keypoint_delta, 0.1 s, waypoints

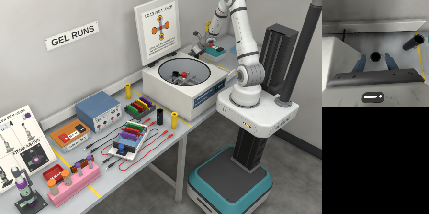R 213 986 1771, -45 80 39, 65 0 76, 56. Base. Camera 1117, 0 63 78, 100 0 0

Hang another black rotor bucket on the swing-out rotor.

R497511503500500498499500499 B500500500
